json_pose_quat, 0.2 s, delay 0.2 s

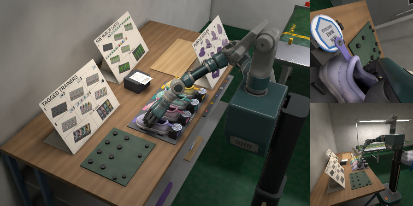R 536 -138 873, 49 3 -87, -4 100 1, 69, tips 15 5 124, 21 89 126, 4 89 126, -12 89 122, -27 88 109. Base. Camera -95 1026 2115, 36 -67 -65, -88 -47 0
{"arm": {"position": [0.536, -0.138, 0.873], "rotation": [0.252, -0.018, 0.968, 0.009], "gripper": 0.069, "thumb": [0.015, 0.005, 0.124], "index": [0.021, 0.089, 0.126], "middle": [0.004, 0.089, 0.126], "ring": [-0.012, 0.089, 0.122], "little": [-0.027, 0.088, 0.109]}, "base": [0.000, 0.000, 0.000]}

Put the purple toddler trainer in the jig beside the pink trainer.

{"arm": {"position": [0.536, -0.138, 0.872], "gripper": 0.050, "thumb": [0.015, 0.010, 0.124], "index": [0.021, 0.085, 0.125], "middle": [0.004, 0.085, 0.125], "ring": [-0.012, 0.085, 0.121], "little": [-0.028, 0.082, 0.109]}}
